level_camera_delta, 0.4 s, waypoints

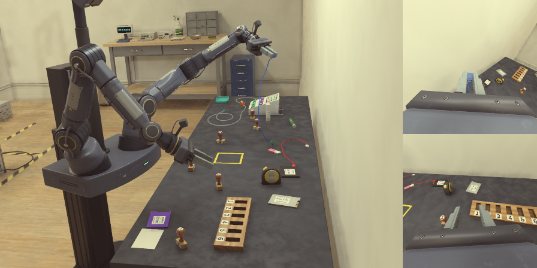R -7 573 1335, 85 53 3, 4 0 -100, 44. L 301 314 1910, 54 35 -77, -82 0 -57, 13. Base. Camera 733, -2 33 94, 100 6 0

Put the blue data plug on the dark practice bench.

R500500500 L514523561502484502488 B500500500
